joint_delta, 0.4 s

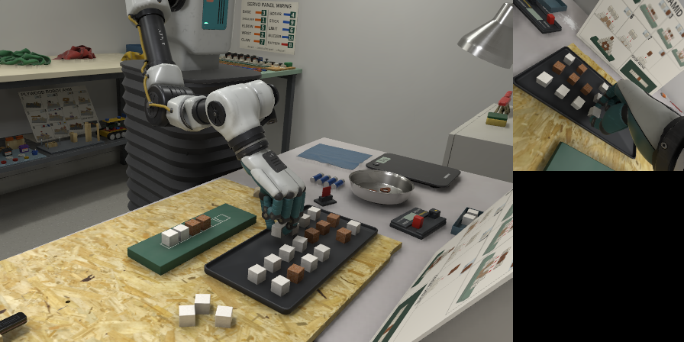R joints 35 10 78 18 -73 -14, 619 -281 46, 0 0 -100, 98 21 0, 7, tips 15 30 124, 16 60 125, 7 44 72, -10 40 64, -21 39 58. Torso joints 297. Base. Camera 1059 -803 399, -65 67 -35, 70 71 6

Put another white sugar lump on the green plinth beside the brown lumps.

R430579675556408572493t501511497i501490497m500500496r500500496l501501496 B500500500
